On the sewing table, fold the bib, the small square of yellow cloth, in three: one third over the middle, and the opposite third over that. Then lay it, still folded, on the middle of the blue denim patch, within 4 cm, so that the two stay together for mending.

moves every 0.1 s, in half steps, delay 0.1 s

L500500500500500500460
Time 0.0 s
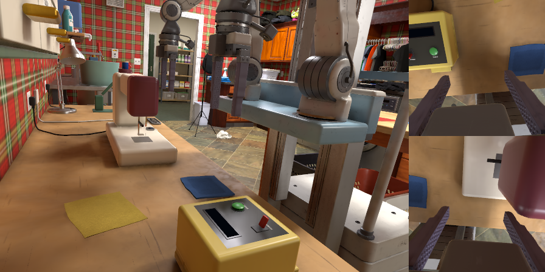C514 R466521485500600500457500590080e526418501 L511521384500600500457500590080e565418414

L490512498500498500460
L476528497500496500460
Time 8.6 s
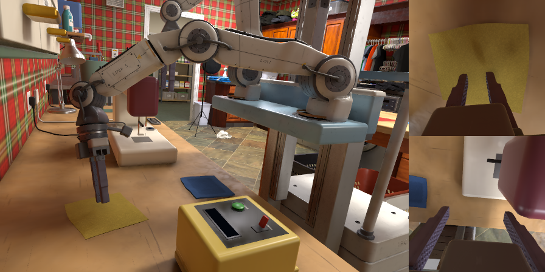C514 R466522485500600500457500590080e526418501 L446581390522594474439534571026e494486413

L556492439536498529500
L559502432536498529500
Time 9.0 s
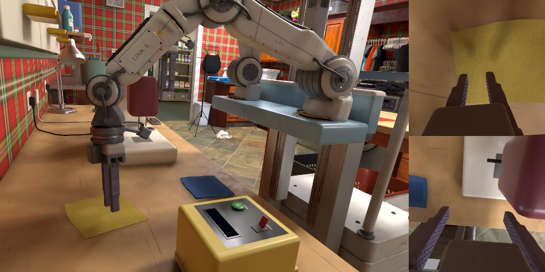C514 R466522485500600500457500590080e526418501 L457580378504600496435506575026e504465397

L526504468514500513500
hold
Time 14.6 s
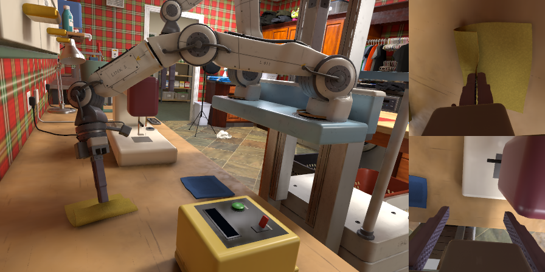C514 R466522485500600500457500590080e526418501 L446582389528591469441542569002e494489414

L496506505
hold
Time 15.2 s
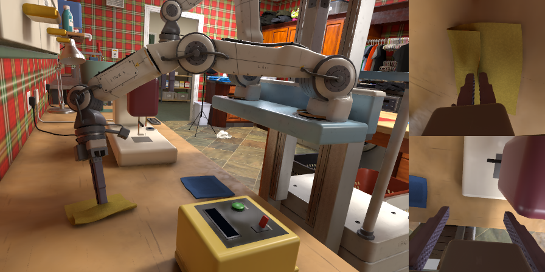C514 R466522485500600500457500590080e526418501 L445583391528591468441542569022e493493415

hold
hold
L496492505506500506500
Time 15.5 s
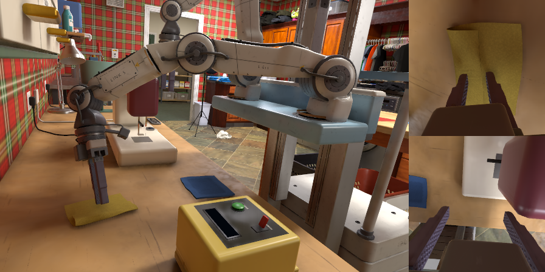C514 R466522485500600500457500590080e526418501 L445583391528591468441542569026e493493415

L489478513516500512500
L480472522525500521500
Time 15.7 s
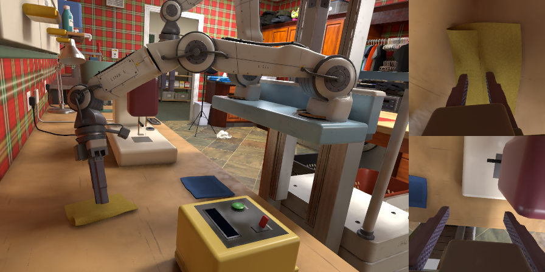C514 R466522485500600500457500590080e526418501 L444582392525592471440539570026e493490414

L473478530528500523500
L470492537531500524500
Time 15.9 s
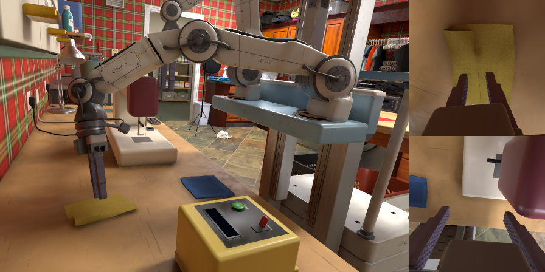C514 R466522485500600500457500590080e526418501 L443580393520595476438531572026e494486414

L469502539531502524500
L471506536527500522500
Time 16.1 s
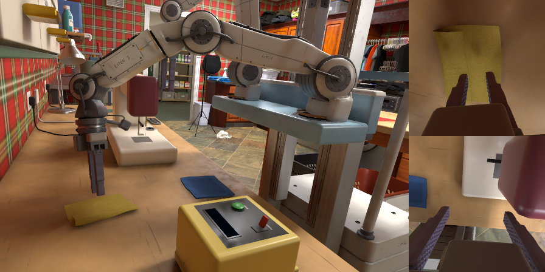C514 R466522485500600500457500590080e526418501 L440580397513598485436520574026e495482412

L477506528521500518500
L484504517514500513500
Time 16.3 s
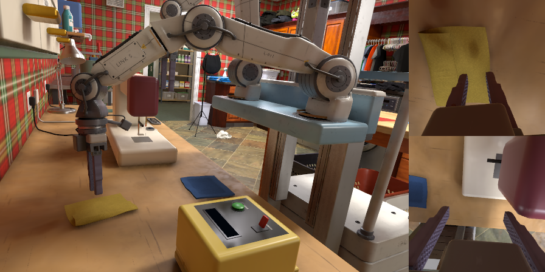C514 R466522485500600500457500590080e526418501 L438580399507600493435510576026e496479411

L491502509
hold
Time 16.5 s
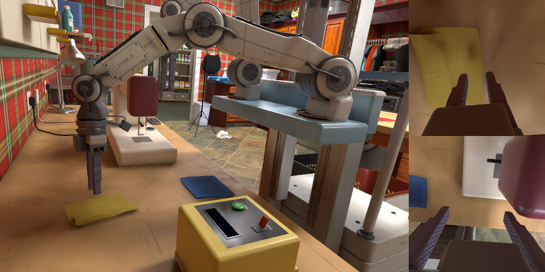C514 R466522485500600500457500590080e526418501 L436581401503600496435505576026e496478410

hold
hold
L500510500502502499500
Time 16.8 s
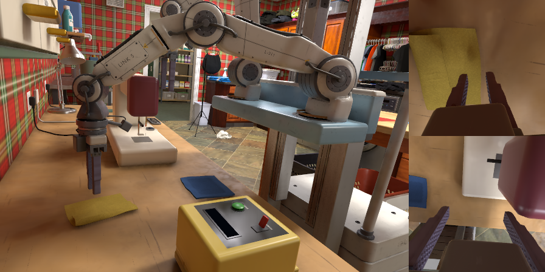C514 R466522485500600500457500590080e526418501 L436581401502600497435504576026e496478410

L500520500502504499500
L497530499
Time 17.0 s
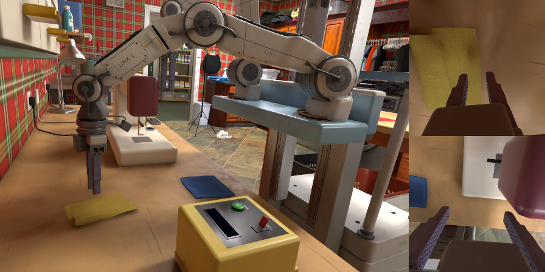C514 R466522485500600500457500590080e526418501 L436582401502600497436504576026e496479410

L497530499500504500500
L498526501
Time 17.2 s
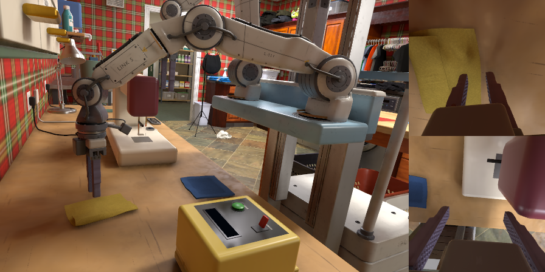C514 R466522485500600500457500590080e526418501 L436583401502600498436503577026e496480410

L500518500
L500510500
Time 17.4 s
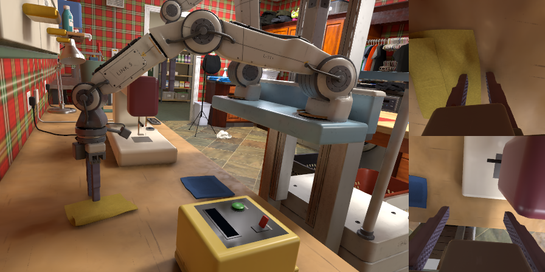C514 R466522485500600500457500590080e526418501 L436586401503600498437504578026e495482410

L500506500
hold
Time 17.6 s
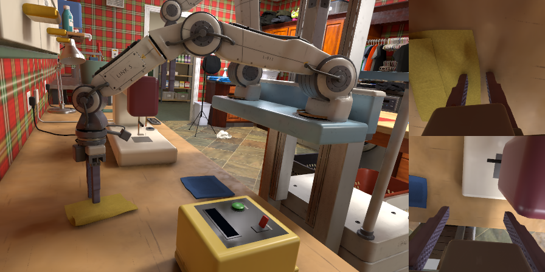C514 R466521485500600500457500590080e526418501 L436587401502600497437504578026e495483410

hold
L500504500500500500489
hold
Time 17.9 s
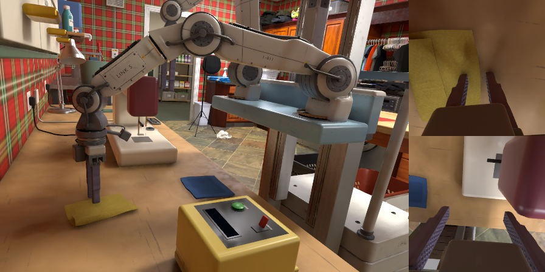C514 R466522485500600500457500590080e526418501 L436587401502600497437504578026e495483410

hold
L503504501500500500497
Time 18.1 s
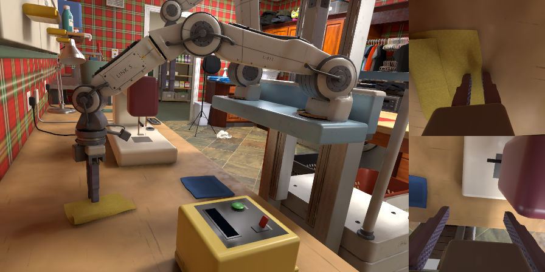C514 R466522485500600500457500590080e526418501 L436587401502600497437504578016e495483410

L503504501505500504500
L503504501515500510500
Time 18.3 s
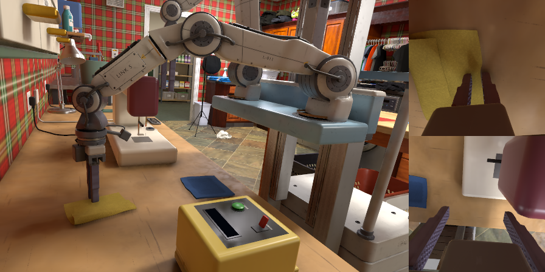C514 R466522485500600500457500590080e526418501 L436587401502600497437504578014e495483410

L503502501523500517500
L502502499529500521500
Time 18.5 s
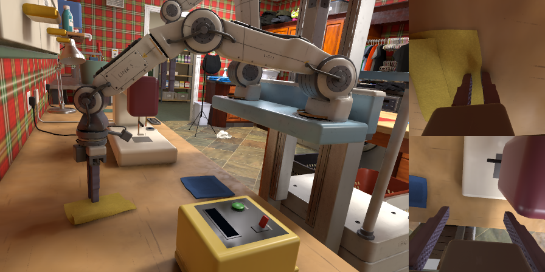C514 R466522485500600500457500590080e526418501 L436587401497600503437496578014e496480408

L502504499533500523500
L502504499533500523500
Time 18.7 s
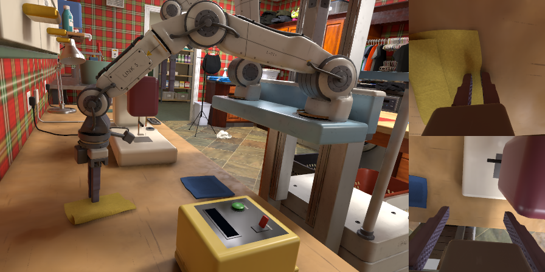C514 R466521485500600500457500590080e526418501 L436586401491599512438485577013e497477404

L502506499525500518500
L502508499516500512503
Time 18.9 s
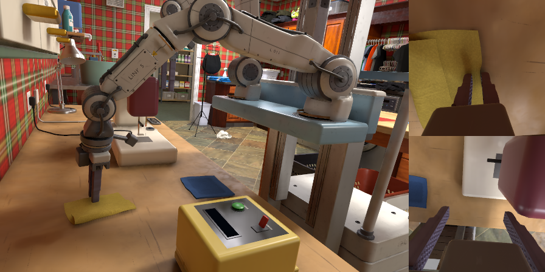C514 R466521485500600500457500590080e526418501 L436586401485597519439476576013e498476402

hold
hold
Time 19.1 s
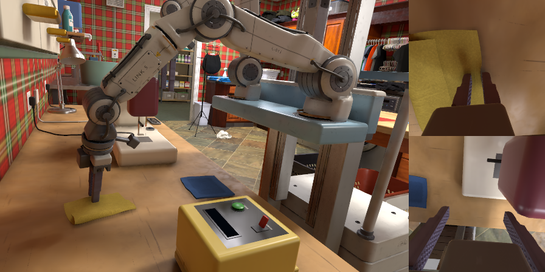C514 R466522485500600500457500590080e526418501 L436586401482596522440471575015e499475400

L503512501
hold
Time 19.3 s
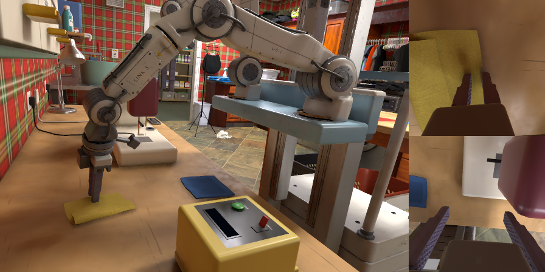C514 R466522485500600500457500590080e526418501 L436586401482596523440471574015e499475400

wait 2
L503512501500500500493
L502512499502500499493
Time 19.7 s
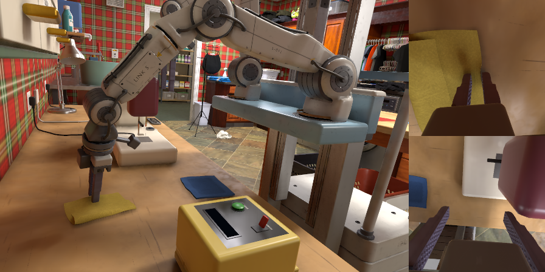C514 R466521485500600500457500590080e526418501 L436586401481596523440471574015e499474400

L502508499503500501500
L503508501503500501495
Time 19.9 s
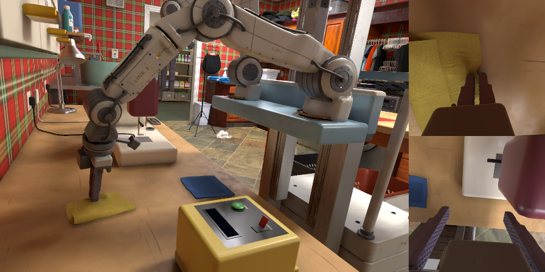C514 R466522485500600500457500590080e526418501 L436586401481596523440471574006e499475400

hold
hold
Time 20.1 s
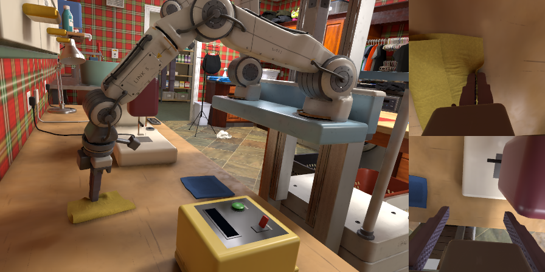C514 R466522485500600500457500590080e526418501 L436586401481595524440470574002e499475399

hold
L505494497
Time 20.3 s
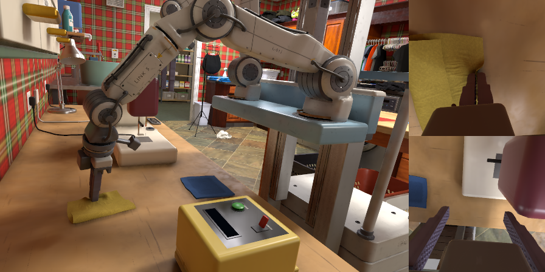C514 R466521485500600500457500590080e526418501 L436586401481595524440469574002e499475399

L510478493503500501500
L517460482504500503500
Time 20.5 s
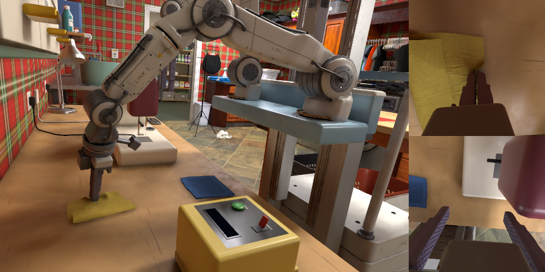C514 R466522485500600500457500590080e526418501 L436586401481595524440469574002e499474399

L523450472507502505500
L531456461507502505500
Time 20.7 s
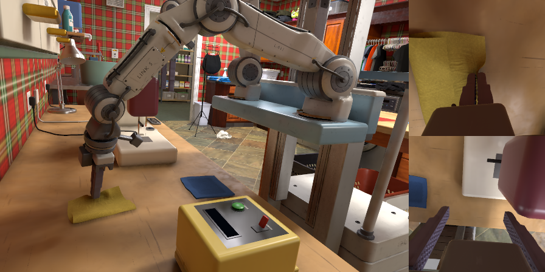C514 R466521485500600500457500590080e526418501 L438582399480595525440468574002e501472398

L536468453510500506500
L539484450508500507500
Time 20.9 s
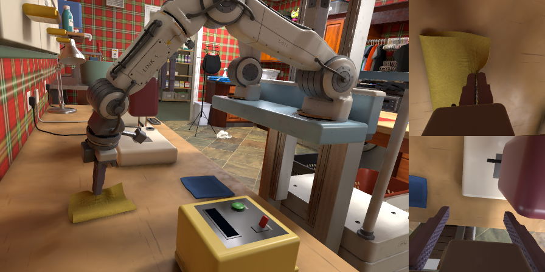C514 R466521485500600500457500590080e526418501 L440578396478594527442465573002e503468396

L540498447507500505500
L540514447506500503500
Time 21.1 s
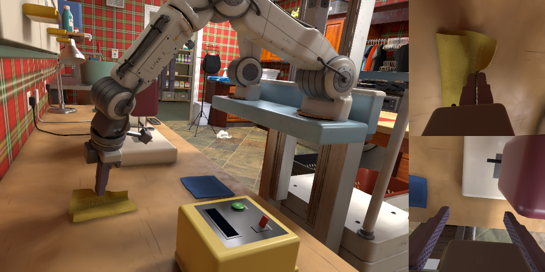C514 R466521485500600500457500590080e526418501 L444577392476592530442462572002e505465392

L539524450506500503500
L533528460
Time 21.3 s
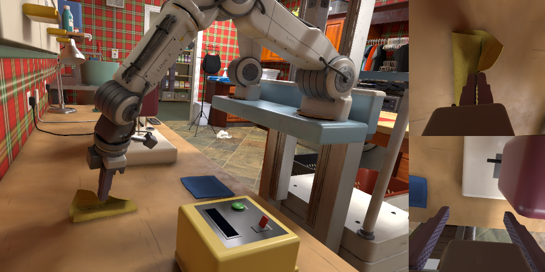C514 R466521485500600500457500590080e526418501 L447578387475592532442460571002e507465389

L523522470
L512514484501500502500
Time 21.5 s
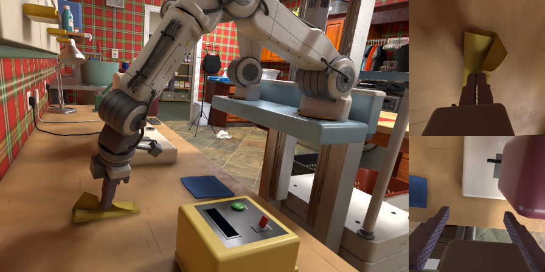C514 R466521485500600500457500590080e526418501 L451581383474591533443458571002e508467384

hold
hold
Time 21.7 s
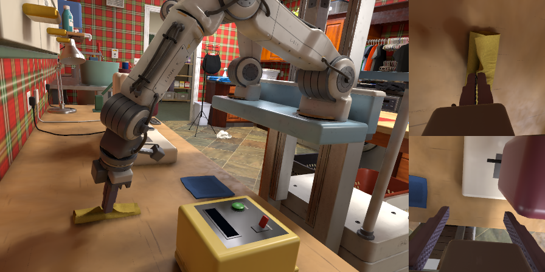C514 R466521485500600500457500590080e526418501 L451582382474591533443458571002e509467383

hold
hold
L500500500500500500540
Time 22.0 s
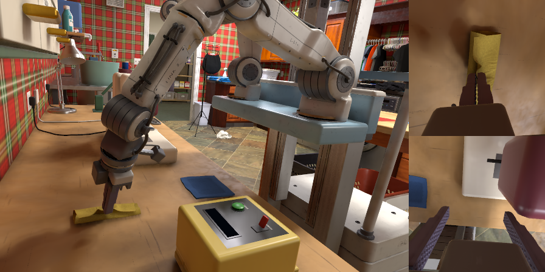C514 R466522485500600500457500590080e526418501 L451582382474591533443458571002e509467383

L500500500500500500540
L500500500500500500540
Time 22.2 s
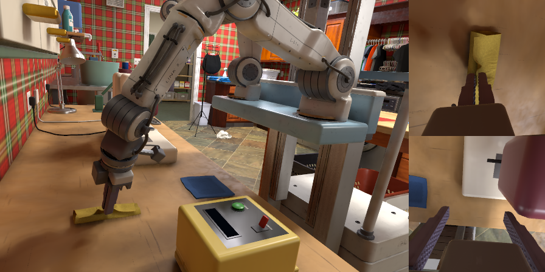C514 R466522485500600500457500590080e526418501 L451582382474591533443458571019e509467383

L500500500500500500534
hold
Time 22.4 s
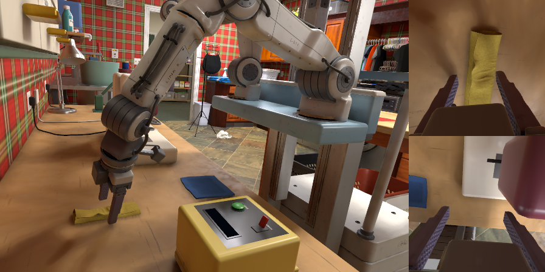C514 R466522485500600500457500590080e526418501 L451582382474591533443458571059e509467383

hold
L505488504492500493500
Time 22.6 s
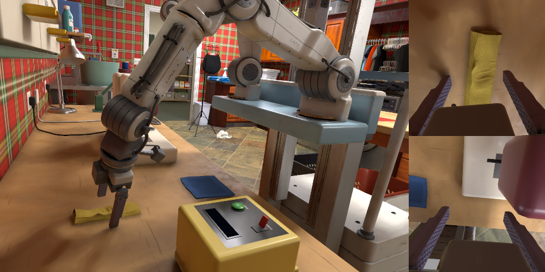C514 R466522485500600500457500590080e526418501 L451582382474591533443458571076e509467383

L511468512476500481500
L522460529462500471500
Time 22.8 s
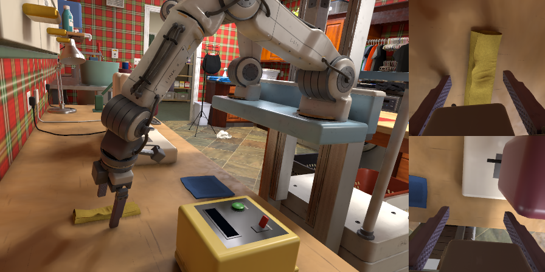C514 R466522485500600500457500590080e526418501 L451582382474591532443459571076e509467384

L534470547454500465500
L540488554456500469500
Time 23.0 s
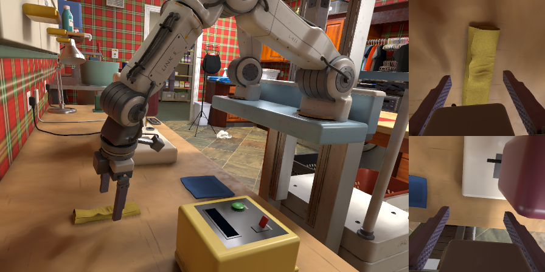C514 R466521485500600500457500590080e526418501 L453578384482595524440470574076e508462389

L536498547464500474500
L526500532475500484500
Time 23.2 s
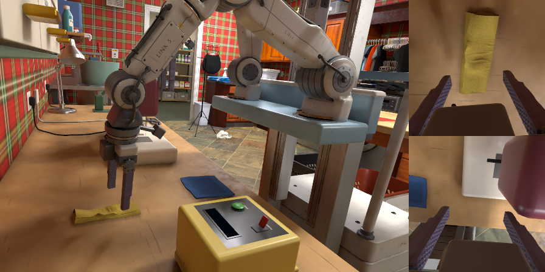C514 R466522485500600500457500590080e526418501 L456577389492599511438487577076e507459397

hold
hold
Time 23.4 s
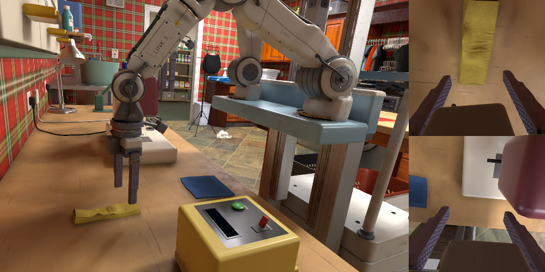C514 R466522485500600500457500590080e526418501 L459577392498600502438497578076e506457403

L501500502499498498500
hold
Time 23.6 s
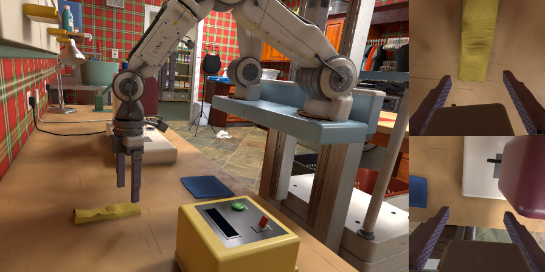C514 R466522485500600500457500590080e526418501 L459577393500600500438500578076e506457404

hold
hold
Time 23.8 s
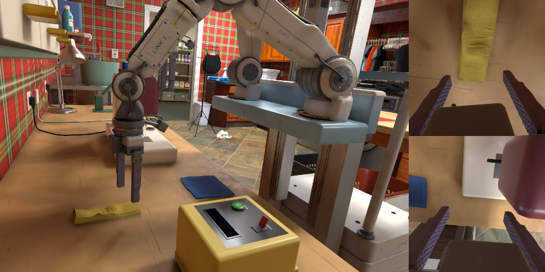C514 R466522485500600500457500590080e526418501 L459577393500600500437500578076e506457404

L506506499500512500500
L512514498500524500500
